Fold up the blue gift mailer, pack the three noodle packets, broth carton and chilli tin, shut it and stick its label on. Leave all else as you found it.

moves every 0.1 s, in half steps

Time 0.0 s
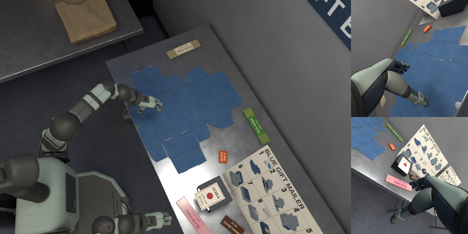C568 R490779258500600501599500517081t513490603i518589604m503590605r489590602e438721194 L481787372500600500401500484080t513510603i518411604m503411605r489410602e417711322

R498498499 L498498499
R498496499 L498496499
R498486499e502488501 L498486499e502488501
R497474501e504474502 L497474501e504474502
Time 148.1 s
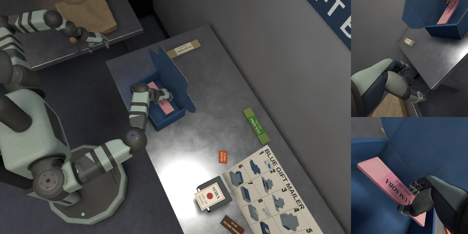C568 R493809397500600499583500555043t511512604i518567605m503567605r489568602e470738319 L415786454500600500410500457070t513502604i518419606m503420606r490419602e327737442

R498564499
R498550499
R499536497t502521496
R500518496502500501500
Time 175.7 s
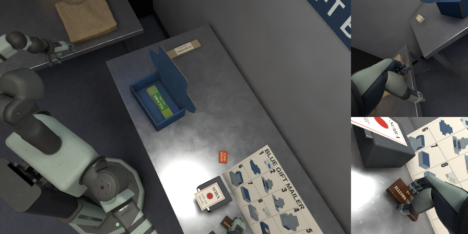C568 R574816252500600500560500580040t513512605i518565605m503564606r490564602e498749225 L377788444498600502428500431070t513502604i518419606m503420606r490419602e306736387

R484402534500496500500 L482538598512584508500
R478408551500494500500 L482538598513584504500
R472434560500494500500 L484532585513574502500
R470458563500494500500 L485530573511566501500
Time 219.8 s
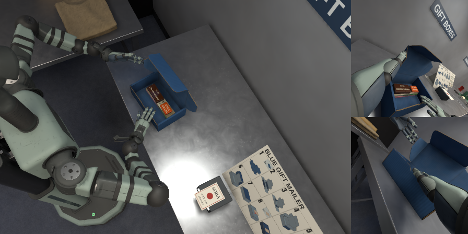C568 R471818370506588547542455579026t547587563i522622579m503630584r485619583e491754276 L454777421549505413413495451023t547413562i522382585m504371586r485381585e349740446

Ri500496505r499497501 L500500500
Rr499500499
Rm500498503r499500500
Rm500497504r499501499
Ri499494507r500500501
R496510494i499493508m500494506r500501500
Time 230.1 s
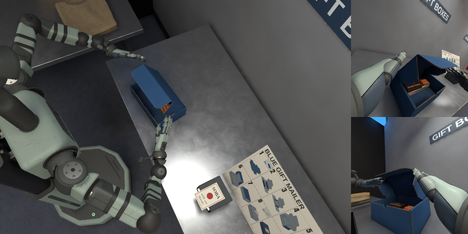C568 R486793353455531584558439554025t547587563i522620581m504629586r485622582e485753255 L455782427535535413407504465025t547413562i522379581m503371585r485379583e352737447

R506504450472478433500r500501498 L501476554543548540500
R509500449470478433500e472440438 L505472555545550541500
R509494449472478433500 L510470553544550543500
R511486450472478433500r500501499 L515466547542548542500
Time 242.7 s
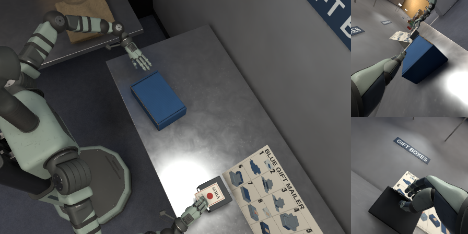C568 R538806277559547566545413522021t513522604i518556605m503554605r490555602e439773227 L462802443521596479432530567023t547413562i522379581m504374589r485379582e383728442

Rt500503500i500496500m500495500r500495500
Rt499504500i500496500m500495500r500495500
Ri500496500m500495500r500495500
Rt500504500i500496500m500495500r500497500
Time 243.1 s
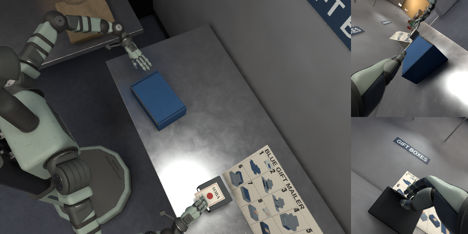C568 R538806277559547566545413522012t512526604i518551605m503550606r489550603e439773227 L462802443521596479432530567023t547413562i522379581m504374589r485379582e383728442

Rt500504500i500496500m500500499r500500499
Rt500504500i500496500m500501499r500501499
Rt500504500i500495500
Rt500504500i500495500
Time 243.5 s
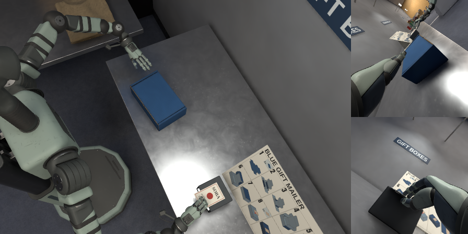C568 R538806277559547566545413522006t513530604i518546606m503550605r489551602e439773227 L462802443521596479432530567023t547413562i522379581m504374589r485379582e383728442

Rt500504500
Rt500504500i500500499
Rt500505500
Rt500503499i500495499
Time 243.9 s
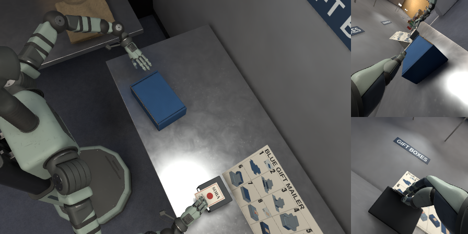C568 R538806277559547566545413522003t513533605i518547605m503551605r489551602e439773227 L462802443521596479432530567023t547413562i522379581m504374589r485379582e383728442

Rt501507497i499491497m500498499r500499500
Rt501511495i499487496m501496498
hold
Rr500498500
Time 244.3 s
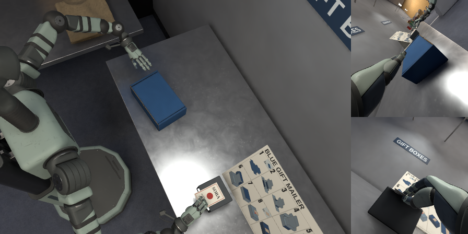C568 R538806277559547566545413522000t513535603i519545606m504549604r489550602e439773227 L462802443521596479432530567023t547413562i522379581m504374589r485379582e383728442

hold
hold
R497486501m500498500r500498499
R494470499
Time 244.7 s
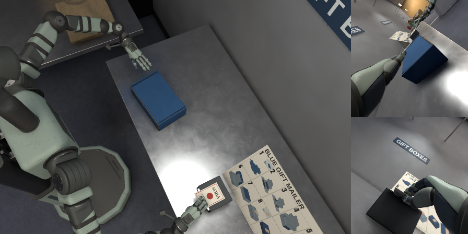C568 R538804277559547566545413522000t513535603i519544606m504547604r489549602e439773226 L462802443521596479432530567023t547413562i522379581m504374589r485379582e383728442

R487456496
R477444489i498490496m500498499
R469436485t501505498i499493497m500498499e471458473
R468430484r500501500
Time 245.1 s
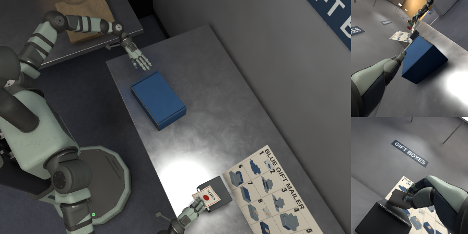C568 R534793275558547566545413522000t512536603i518543605m504548604r489548601e435764221 L462802442521596479432530567023t547413562i522379581m504374589r485379582e383727442

R478422490
R490418497i499494498
R497446501
R497482501
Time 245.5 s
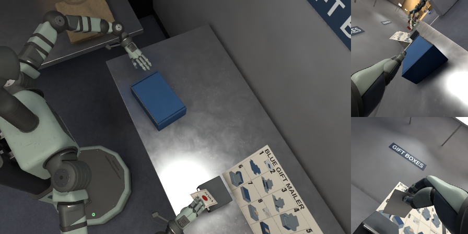C568 R531778274558547566545414522000t512535603i518543605m504548604r489549601e430755217 L462802443521596479432530567023t547413562i522379581m504374589r485379582e383728442

R498496499
hold
hold
Re510488498
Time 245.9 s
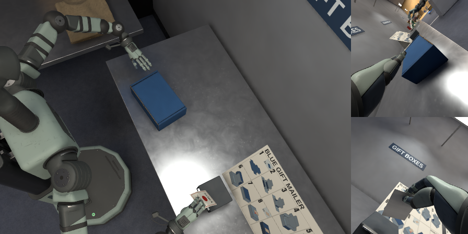C568 R531778273558547566545413522000t512535603i518542605m504548604r489549601e430755217 L462802442521596479432530567023t547413562i522379581m504374589r485379582e383728442

Re520474496
Rt502505498e529464496
Re532464498
R498500499e533466500
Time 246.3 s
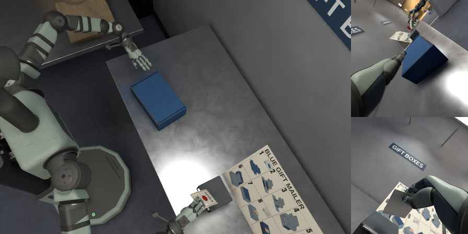C568 R531778274558547566545413522000t512535603i518542605m504548604r489549601e435748216 L462802442521596479432530567023t547413562i522379581m504374589r485379582e383728442

Re534468503
R498498499500502500500e535468506
Re534472507
R498498499e534472507
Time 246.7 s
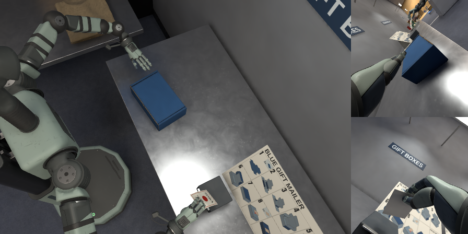C568 R531779273558547566545413522000t512535603i518542605m504547604r489549601e442741217 L462802442521596479432530567023t547413562i522379581m504374589r485379582e383728442

Re533476509
Re531480510
Re534480512
Re532482511
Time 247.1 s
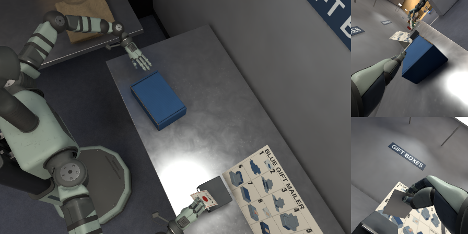C568 R531779274558547566545413522000t512535603i518542605m504547604r489549601e449735219 L462802442521596479432530567023t547413562i522379581m504374589r485379582e383728442

R498498499e528486516
Re525488512
R491498518
R474498563501498498500t503505499m500498499e515498510
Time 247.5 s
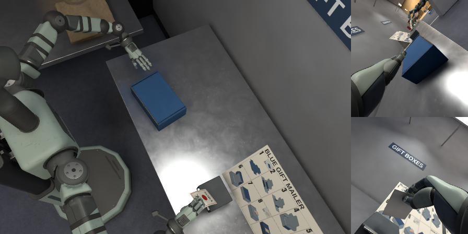C568 R530778277559547566545413522000t512535603i518542605m504547604r489549601e454733221 L462802442521596479432529567023t547413562i522379581m504374589r485379582e383728442

R461500601501496498500
R457500613500496500500
R456498614498494499500
R455498612498494499500
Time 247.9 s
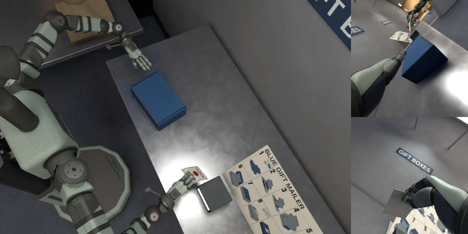C568 R523779298557546568544413523000t513535604i518542605m504547604r489549601e459735223 L462802443521596479432530567023t547413562i522379581m504374589r485379582e383727442

R456500610501494498500
R458500611
R458498611500496500500
R458500611500494500500e557550563
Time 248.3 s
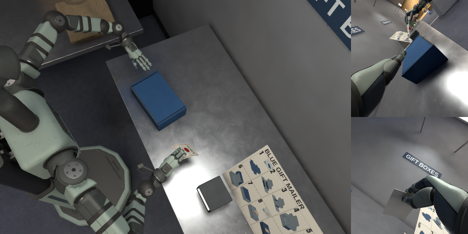C568 R513779327555546570542413524000t513535604i518542605m504547604r489549601e471743233 L462802443521596479432530567023t547413562i522379581m504374589r485379582e383727442

R458500611501494498500t502506498m500497498e554558572
R457500608501496498500e551560584
R456498610501496498500e536570586
R455500612498494499500e517580581
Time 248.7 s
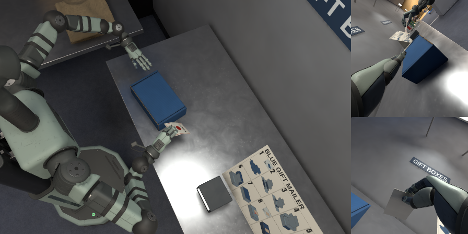C568 R504779351552545572541412525000t513535604i518542605m504547603r489549601e481757251 L462802443521596479432530567023t547413562i522379581m504374589r485379582e383727442

R458500611498494499500e507578583
R459498609501496498500e500576593
R459498609501496498500e496566600 L498498499
R458500611501496498500
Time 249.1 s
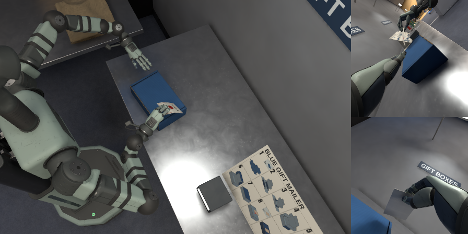C568 R495779376551545574540412526000t513535604i518542605m504547603r489549601e482773271 L462802443521596479432530567023t547413562i522379581m504374589r485379582e383727442

R457500608501494498500
R458500606
R464508589500496500500t503508497i499492497
R477528549t503510497m500497499e478522547
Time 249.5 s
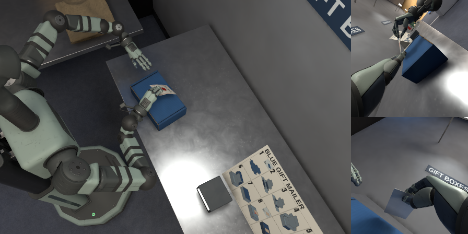C568 R487781398549544575538412527000t513535604i519542606m504547603r489549601e479780294 L462802443521595479432530567023t547413562i522379581m504374589r485379582e383727442

R488544512t503508497e477524511
R486546491t502506498i498493497m500498499
R483540485 L509500482
R481538484 L530504450
